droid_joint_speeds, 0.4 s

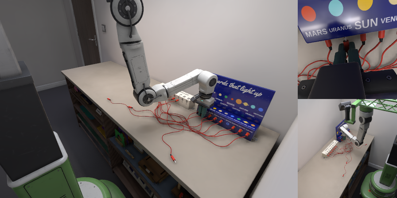R joints 30 4 -12 102 2 -103 -18, 695 -187 48, 6 0 -100, 1 -100 0, 10. Torso joints 586. Base. Camera -31 -548 576, 57 66 -50, 76 -65 0

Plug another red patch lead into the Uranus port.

[-0.01, 0.03, -0.01, -0.03, 0.01, 0.00, 0.02, 1.00, 0.000, 0.000, 0.000, 0.000]
